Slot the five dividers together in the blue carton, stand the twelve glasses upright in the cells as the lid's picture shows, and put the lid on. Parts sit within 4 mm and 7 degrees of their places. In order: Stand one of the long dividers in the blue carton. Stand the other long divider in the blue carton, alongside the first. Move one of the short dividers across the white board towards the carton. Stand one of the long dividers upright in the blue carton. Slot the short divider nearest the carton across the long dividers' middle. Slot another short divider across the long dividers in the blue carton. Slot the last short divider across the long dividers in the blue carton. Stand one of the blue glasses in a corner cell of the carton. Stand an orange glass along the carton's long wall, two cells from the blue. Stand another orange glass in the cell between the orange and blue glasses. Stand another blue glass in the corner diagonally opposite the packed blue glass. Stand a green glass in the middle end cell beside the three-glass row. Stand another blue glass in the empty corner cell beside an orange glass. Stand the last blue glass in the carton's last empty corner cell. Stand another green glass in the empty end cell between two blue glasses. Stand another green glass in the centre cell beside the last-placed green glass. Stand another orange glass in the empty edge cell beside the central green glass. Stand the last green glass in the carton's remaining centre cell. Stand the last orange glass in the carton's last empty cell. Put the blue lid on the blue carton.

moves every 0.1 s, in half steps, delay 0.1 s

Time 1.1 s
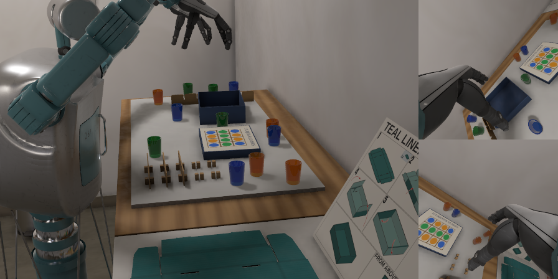C520 R492562617500600500600500492096t515488623i521606624m504606625e441540556 L479576716500600500400500508096t515512623i521394624m504394625e415574758

hold
R500502500 L500502500
Re499494497 Le495494502
Re498488495 Le489488503
R500500500e499482493 L500500500e485482506
Re499480493 Le483480506
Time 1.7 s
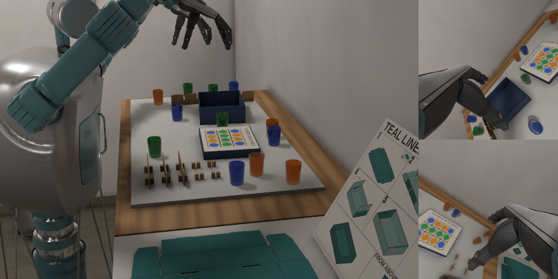C520 R492562617500600500600500492096t515488623i521606624m504606625e440538556 L479576716500600500400500508096t515512623i521394624m504394625e413572759

Re498478492 Le483480506
Re498482495 L500500500e486482504
R500498500e498486495 Le489486503
Re499492497 L500498500
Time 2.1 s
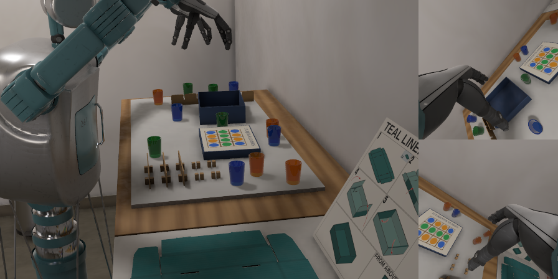C520 R492562617500600500600500492096t515488623i521606624m504606625e440534554 L479576716500600500400500508096t515512623i521394624m504394625e410568760

L500500500
hold
R500500500
hold
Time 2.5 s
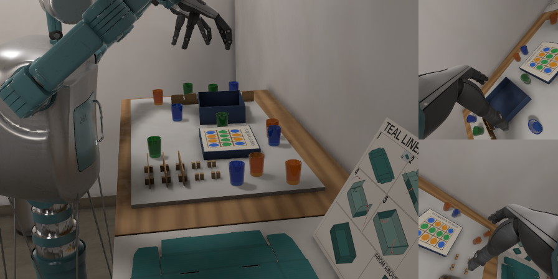C520 R493562617500600500600500492096t515488623i521606624m504606625e440534554 L479576716500600500400500508096t515512623i521394624m504394625e409567760

hold
R499492497t500502501i500498501m500497500 L511504513500494500500t500498501i500502501m500503500
R499484490500496500500t500508501i500492501m500492500 L526510528500488500500t500492501i500508501m500508500
R497482473500490500500t500511501i500489501m500488500 L547520547500478500500t500489501i500511501m500512500
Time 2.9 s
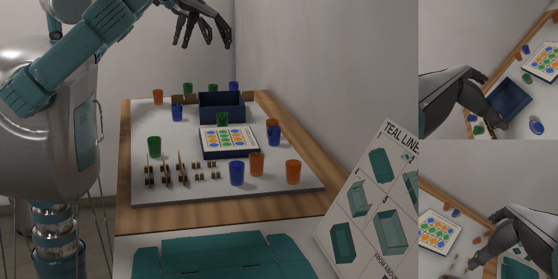C520 R492561617500600500600500492096t515489623i521605625m504605625e440534554 L480577718500600500400500505096t515511623i521395625m504395625e410567760

R495484451500484500500t500512500i500487500m500488500 L562528562500468500500t500488500i500513500m500512500
R491490426500476500500t500512500i500489500m500488500 L567532569500462500500t500488500i500511500m500512500
R489496409500470500500t500512500i500489500m500488500 L567534569501462498500t500488500i500511500m500512500
R487502401500468500500t500514500i500488500m500488500e471532401 L563534567501460498500t500486500i500512500m500512500
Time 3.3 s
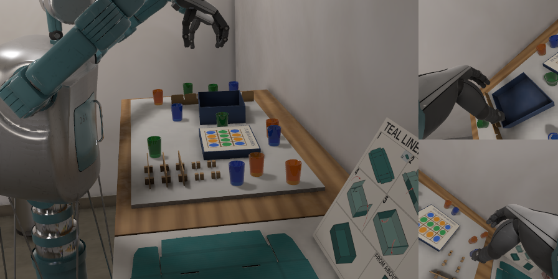C520 R491558603500600500600500509067t515506624i521587626m504588625e437537539 L494584733500600499402500479067t515494624i521413625m504412625e413568759

R488506402500466500500t500513500i500488500m500488500e466536405 L560534565501460498500t500487500i500512500m500512500
R489510409500468500500t500511500i500488500m500488500 L555534561503460499500t500489500i500512500m500512500
R489516418499472502500t500510500i500488500m500488500 L551532556503460499500t500490500i500512500m500512500
R492516441499480502500t500509500i500488500m500488500 L549534552501462498500t500491500i500512500m500512500
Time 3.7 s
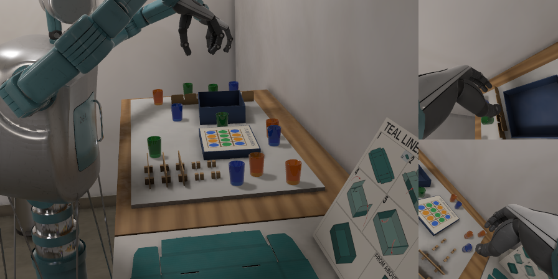C520 R488561583501600500595499531039t515520624i521573626m504573625e430546521 L506591746500600500412500452038t515480624i521427626m504427625e419566757

R494512465500488500500t500509500i500489500m500488500 L545534550501462498500t500491500i500511500m500512500
R498504487t500510500i500494500m500495500 L537534548501460498500t500490500i500506500m500505500e533488482
Rt500503500i500496500m500495500 L533534544501460498500t500497500i500504500m500505500
R500500500t500504500 L530532540501460498500t500496500m500502500
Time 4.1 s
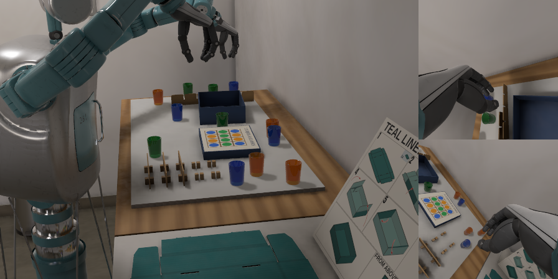C520 R488562579501600500593499537019t515530624i521563626m504564626e428549517 L514598756500600500429500429018t515470624i521437626m504437625e426564753

R500500500t500501499i500497499m500498499 L526534535500462500500t500499499i500503499
Rt500506499i500495499m500497499 L522532531500462500500t500494499i500505499m500503499
Rt500501500i500499500m500499500 L517532528502462501500t500499500i500501500m500501500
Rt500504499i500498499m500499500 L513534526503462499500t500496499i500502499m500502499
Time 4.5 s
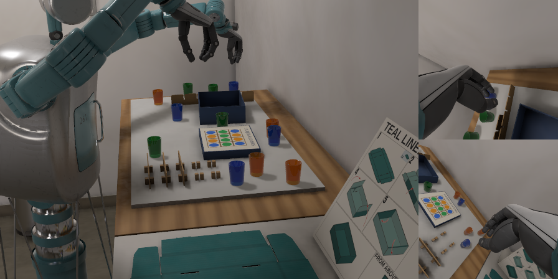C520 R487562579501600500593499536012t515533624i521559625m504560625e428549517 L519605763500600500452499412011t515467624i521441625m504440625e434564748

Rt500499501i500503501m500501501 L509534521501460498500t500501500i500497500m500499500
Ri500502500m500501500 L505534516500460500500
L501534514500462500500
Ri500501500 L497536510500462500500t500501501
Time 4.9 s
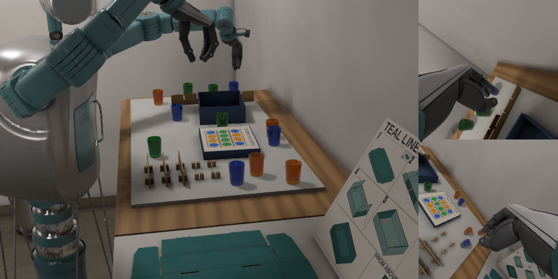C520 R488562579501600500593499536014t515532625i521561625m504561625e428549517 L520611766500600500475500403013t515467624i521439625m504439625e439566744

L492538507500462500500e526506478
L489542503502464501500
L487542502502466501500
L488538500500474500500
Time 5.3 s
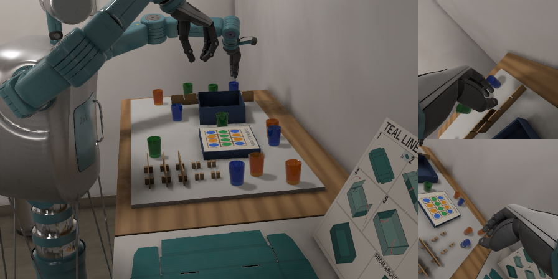C520 R487562579501600500593499536015t515532625i521561625m504561625e428549517 L518621768500600500505500400014t515468625i521438625m504439625e446569739

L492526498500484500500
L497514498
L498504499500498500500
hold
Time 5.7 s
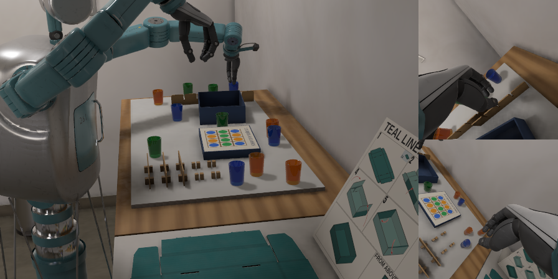C520 R488562579501600500593499536015t515532625i521561625m504561625e428549517 L517624767500600500513500401014t515468625i521438625m504439625e447571738

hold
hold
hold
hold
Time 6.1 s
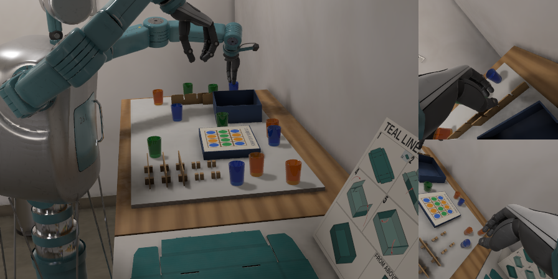C520 R488562579501600500593499536015t515532625i521561625m504561625e428549517 L517624767500600500513500401014t515468625i521438625m504439625e447571738

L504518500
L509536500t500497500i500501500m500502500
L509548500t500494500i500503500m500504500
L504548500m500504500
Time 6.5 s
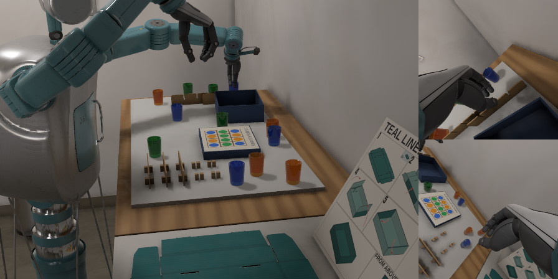C520 R488562579501600500593499536015t515532625i521561625m504561625e428549517 L518629768500600500513500401013t515467625i521439625m504440625e448573737

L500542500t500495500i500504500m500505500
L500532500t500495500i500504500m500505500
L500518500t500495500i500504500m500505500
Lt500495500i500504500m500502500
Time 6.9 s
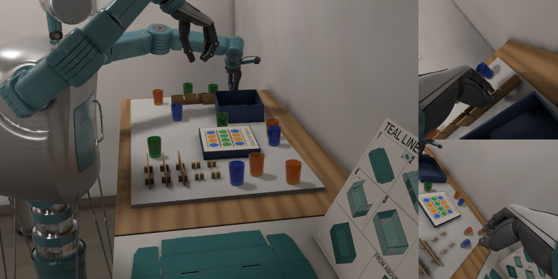C520 R487562579501600500593499536015t515532625i521561625m504561625e428549517 L518637768500600500513500401002t515461625i521443625m504445625e449577736

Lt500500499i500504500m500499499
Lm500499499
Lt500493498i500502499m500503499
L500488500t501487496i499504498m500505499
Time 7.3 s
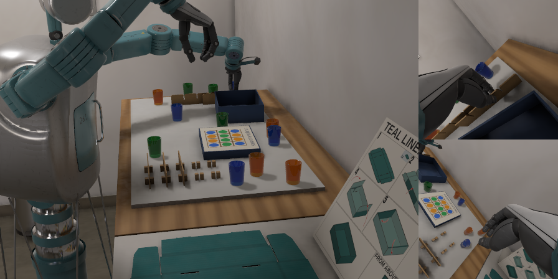C520 R488562579501600500593499536015t515532625i521561625m504561625e428549517 L518637768500600500513500401001t515461625i521446626m504445625e449577736

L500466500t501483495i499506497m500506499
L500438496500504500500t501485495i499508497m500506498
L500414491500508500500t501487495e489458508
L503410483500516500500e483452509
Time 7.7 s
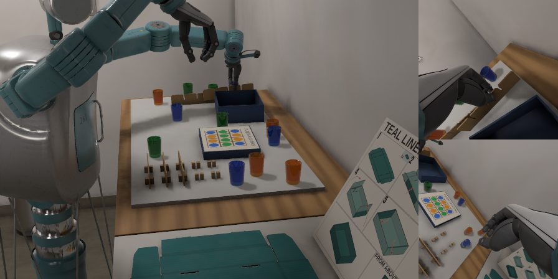C520 R488562579501600500593499536015t515532625i521561625m504561625e428549517 L518626767500600500510500400000t515458625i521445625m504446626e447572738

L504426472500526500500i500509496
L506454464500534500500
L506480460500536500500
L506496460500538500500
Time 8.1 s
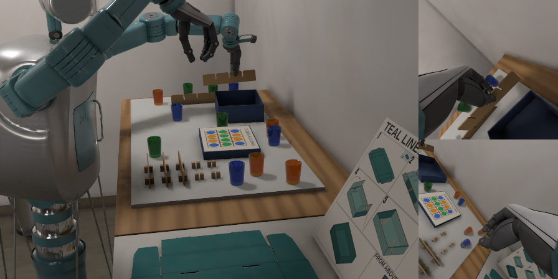C520 R487562579501600500593499536015t515532625i521561625m504561625e428549517 L519615761500600500491500400000t515459624i521445625m504446626e444566740

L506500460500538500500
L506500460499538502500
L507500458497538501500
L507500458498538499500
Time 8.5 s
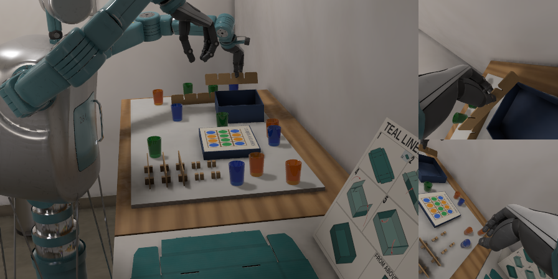C520 R488562579501600500593499536015t515532625i521561625m504561625e428549517 L521615751500600500461500408000t515459624i521445625m504446626e439566745

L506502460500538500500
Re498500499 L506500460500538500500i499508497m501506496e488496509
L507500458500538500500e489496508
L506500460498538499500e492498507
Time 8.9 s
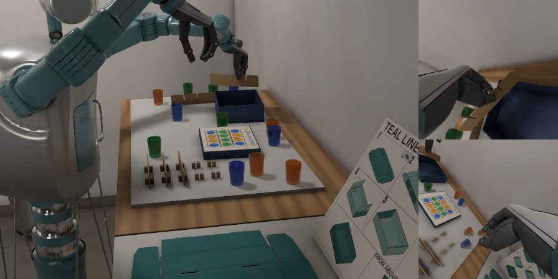C520 R488562579501600500593499536015t515532625i521561625m504561625e428548517 L522615742500600501437500423000t516459624i521445625m504447625e436566747

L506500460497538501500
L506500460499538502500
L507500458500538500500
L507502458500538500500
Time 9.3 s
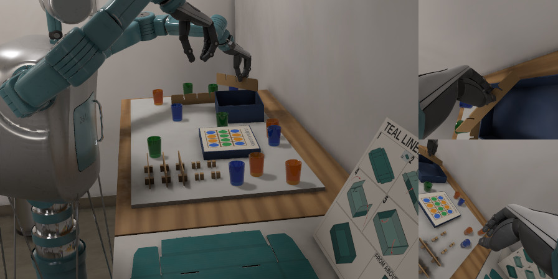C520 R487562579501600500593499536015t515532625i521561625m504561625e428548517 L524615735500600500420500440000t516459624i521445625m504447625e435566747

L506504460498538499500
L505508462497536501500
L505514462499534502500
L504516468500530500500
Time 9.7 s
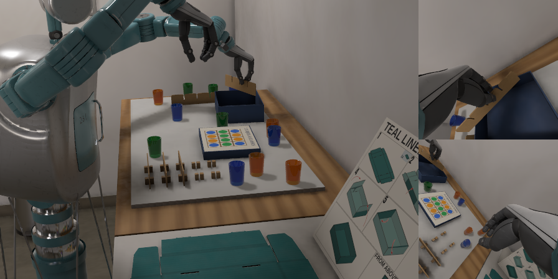C520 R487562579501600500593499536015t515532625i521561625m504561625e428548517 L525616726499600500406499467000t516459624i521445625m504447625e435568748

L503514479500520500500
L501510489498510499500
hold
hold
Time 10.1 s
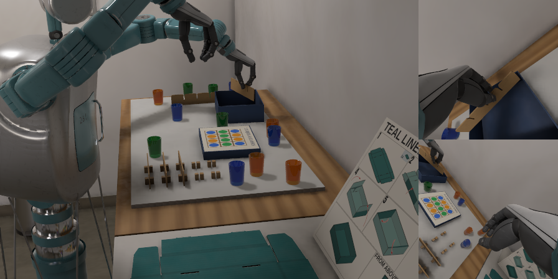C520 R488562579501600500593499536015t515532625i521561625m504561625e428548517 L525619722500600499403500476000t516459624i521445625m504447625e435569748

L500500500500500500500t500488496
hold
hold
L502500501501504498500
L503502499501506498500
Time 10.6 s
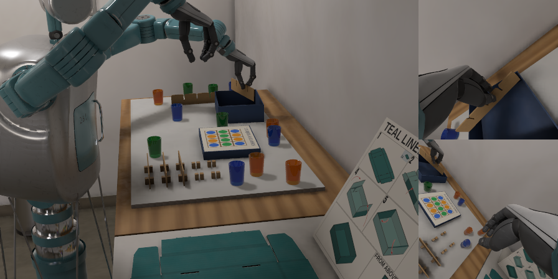C520 R488562579501600500593499536015t515532625i521561625m504561625e428548517 L525619722500600499403500476000t515459625i521445625m504447625e435569748

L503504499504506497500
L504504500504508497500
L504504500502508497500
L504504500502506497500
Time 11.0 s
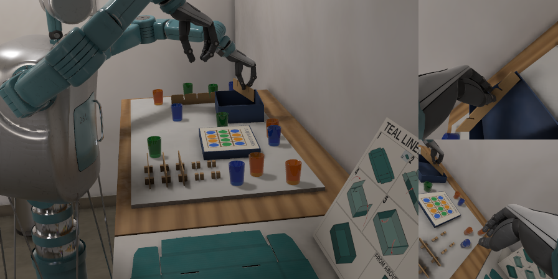C520 R488562579501600500593499536015t515532625i521561625m504561625e428548517 L526619722501600502402502481000t515459625i521445625m504447625e435569748

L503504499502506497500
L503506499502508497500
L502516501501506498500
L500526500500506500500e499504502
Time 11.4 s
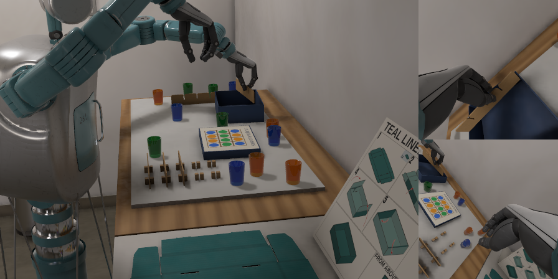C520 R488562579501600500593499536015t515532625i521561625m504561625e428548517 L527620722504600503401505487000t515459625i521445625m504447625e434571749

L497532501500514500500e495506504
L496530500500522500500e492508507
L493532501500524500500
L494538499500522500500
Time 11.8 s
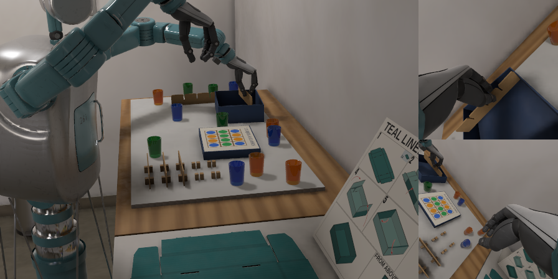C520 R488562579501600500593499536015t515532625i521561625m504561625e428548517 L527626722504600502400504496000t515459625i521445625m504447625e434572750

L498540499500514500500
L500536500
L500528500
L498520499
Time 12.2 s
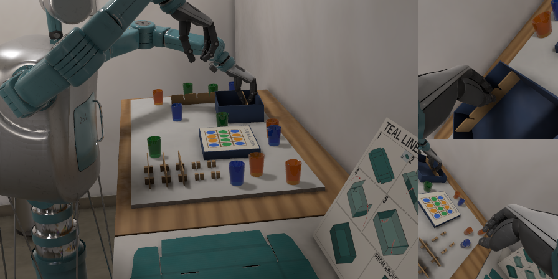C520 R488562579501600500593499536015t515532625i521561625m504561625e428548517 L526634722505600502400504506000t515459625i521445625m504447625e433575750

L500510500
hold
hold
Lt500491497i500506498m500505498
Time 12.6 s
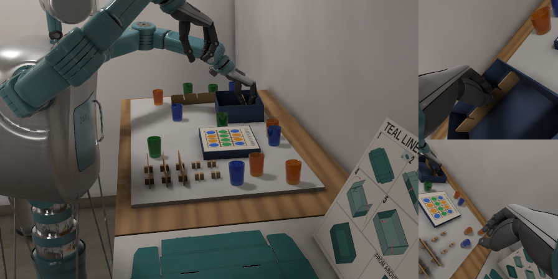C520 R487562579501600500593499536015t515532625i521561625m504561625e428548517 L526636722505600502400505506000t515459625i521445625m504447625e433575750

Lt500497499i500502499m500502499
Lt500501500i500499500m500499500
Lt500501500i500499500m500499500
Lt500502500i500498500m500498500
Lt500502500i500498500m500497500
Lt500507500i500494500m500494500
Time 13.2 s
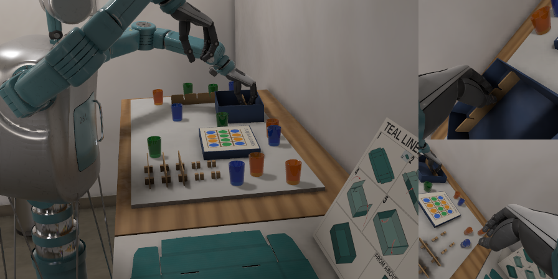C520 R488562579501600500593499536015t515532625i521561625m504561625e428548517 L526636722505600502400504506003t515462625i521443625m504444625e434575750

Lm500495500
Li500497500
Lt500502499i500500501
Li500501500
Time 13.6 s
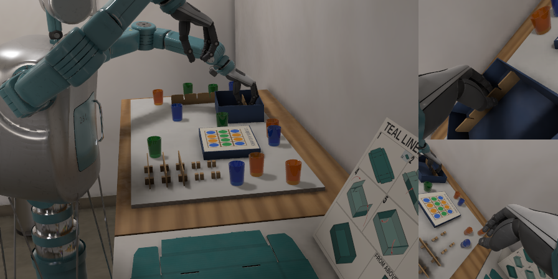C520 R488562579501600500593499536015t515532625i521561625m504561625e428548517 L526636722505600502400504506013t515468625i521438625m504440625e434575750

hold
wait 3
R499526486496502500500 L497476501500502500500
R498554471492504498500 L496450500500504500500m500499500
R497578457490508497500 L489432499500512500500
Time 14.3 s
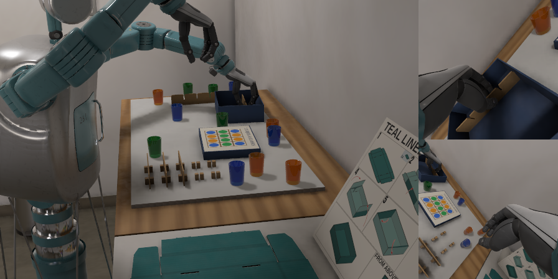C520 R487566577501600498593500536015t515532625i521561625m504561625e427551514 L526633723505600502400504507013t515468624i521439625m504439625e432574751

R495592451489510496500 L482430499500520500500
R496598450487510495500e470542460 L477452501499528502500
R496598450486508497500e468538464 L471480502499534502500
R496598450486508497500 L468496500499536502500
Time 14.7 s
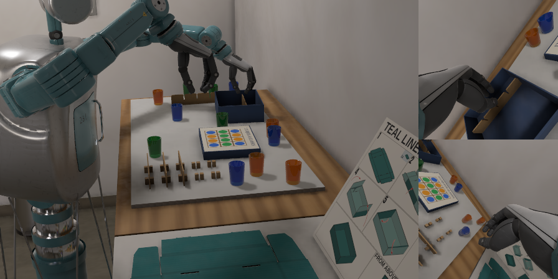C520 R487582568503599490595500530015t515532625i521561625m504561625e423558508 L522622722505600501402504520014t515468624i521439625m504439625e429573753

R496598450486510497500 L468500500499538502500
R496598450486510497500 L468500500501538503500
R496596450486508497500 L468500500501538503500
R496596450488508498500 L468502500499536502500
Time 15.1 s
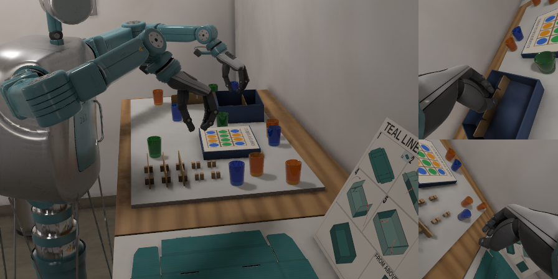C520 R486605555505598479597500523015t515532625i521561625m504561625e416569501 L515621722504600500412503548014t515468624i521439625m504439625e424575756

R497588452488508498500 L468500500499536502500e490498506
R498562467491506500500 L468500500501538503500
R500532484496504500500 L468500500502538501500
R500512496498502499500 L468502500499536502500
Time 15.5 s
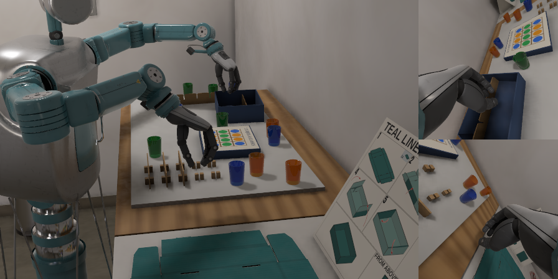C520 R485621547505596472598500518015t515532625i521561625m504561625e413574499 L508621722502600499429502570014t515468624i521439625m504439625e422575757

L468500500499536502500
R498502499 L468500500501538503500
R500504500 L468500500502538501500
R500510500 L469502501502536501500
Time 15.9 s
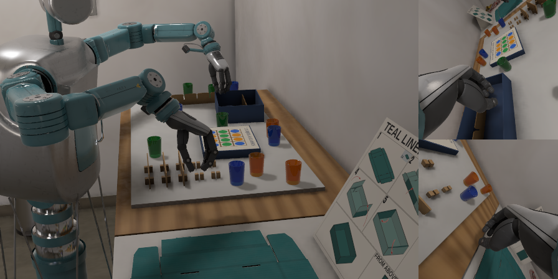C520 R485622546505596471598500518015t515532625i521561625m504561625e413575499 L501621722501600499450501586014t515468624i521439625m504439625e421576757

R500514500e500498500 L469506501501536503500
R500516500 L469512501501534503500
R500512500 L472516501502532501500
R500508500 L479516500502524501500
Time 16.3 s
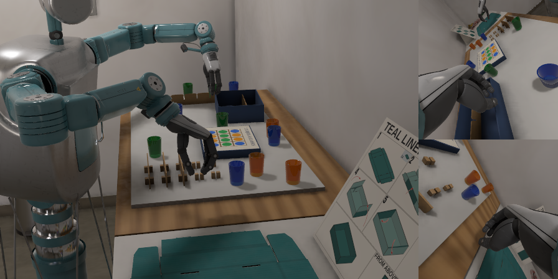C520 R485625546505596471598500518015t515532625i521561625m504561625e413575499 L495623723500600500473500596014t515468624i521439625m504439625e421576757

L487512499499514502500
L494506499499506502500
hold
hold
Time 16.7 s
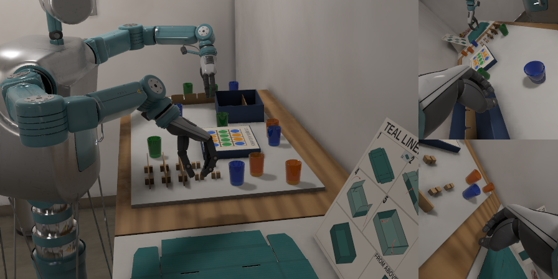C520 R485625546505596471598500518015t515532625i521561625m504561625e413575499 L492625722500600500482500598014t515468624i521439625m504439625e422577757

hold
B499503500
B496513498
B493526496
B489539495
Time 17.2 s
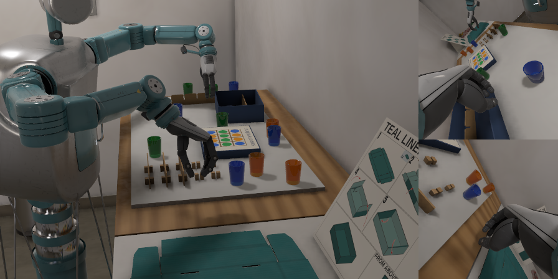C520 R485626548505596471598500518015t515532625i521561625m504561625e412575501 L492625724500600500483500598014t515468624i521439625m504439625e422577759

B486549494
B484556493
B484558493
B485556493
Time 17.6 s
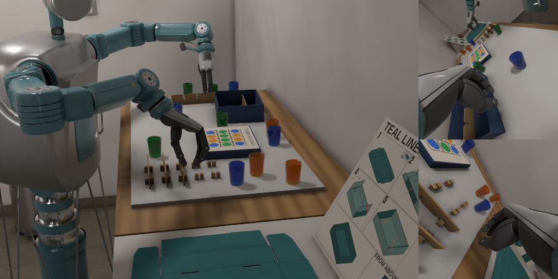C520 R479625567505596471599500516015t515532625i521561625m504561625e406575521 L489625742500600500484500599014t515468624i521439625m504439625e420577778

B486551493
L501500498 B488543494
B491533496
B494520498
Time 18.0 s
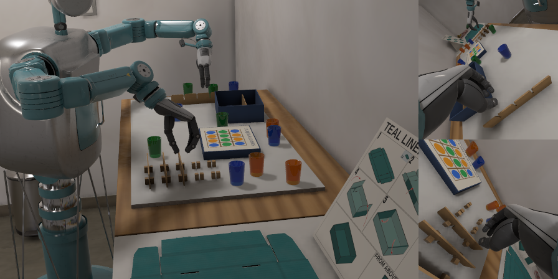C520 R473625590504596471599500514015t515532625i521561625m504561625e398575546 L487625765500600500487500599014t515468624i521439625m504439625e419577804

hold
hold
hold
hold
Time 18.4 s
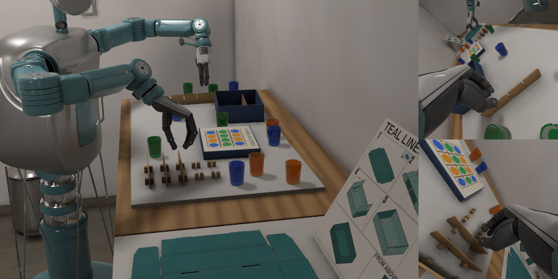C520 R472625592504596471599500513015t515532625i521561625m504561625e398575548 L487625768500600500487500599014t515468624i521439625m504439625e418577805

hold
hold
hold
L500518500
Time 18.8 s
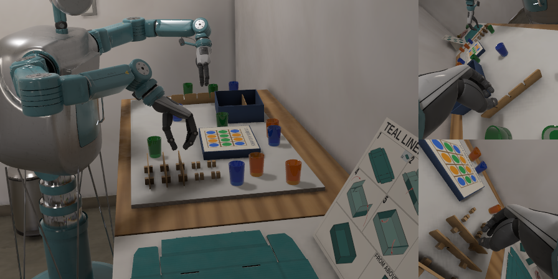C520 R473625592504596471599500513015t515532625i521561625m504561625e398575548 L487625768500600500487500599014t515468624i521439625m504439625e418577805

L499534502t500499500i500502500m500502500
L498544499t500497500i500504500m500505500
L500542500i500504500
L500538500t500497500i500504500m500505500
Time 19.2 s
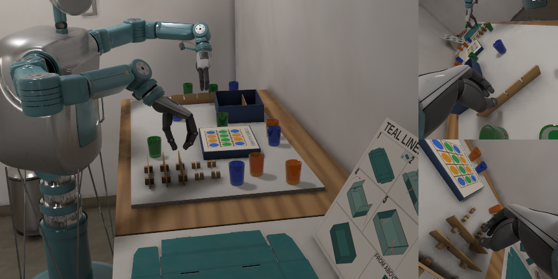C520 R473625592504596471599500513015t515532625i521561625m504561625e398575548 L487632768499600500487500599010t516466624i521442625m504441625e419579805

L500530500t500497500i500505500m500505500
L500518500m500505500
Lt499497500i500505500m500505500
Lt499497501
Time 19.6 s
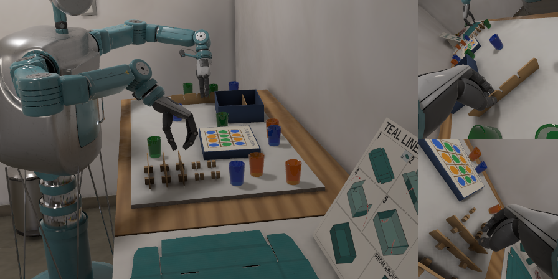C520 R473625592504596471599500513015t515532625i521561625m504561625e398575548 L487638768500600500487500599002t516463624i521446625m504447625e419580805

Lt500497499i500502499m500501499
Lt501492497i500504497m500501498
L500488500t502487495i499507497m501503498
L498468499t501489496i499507497
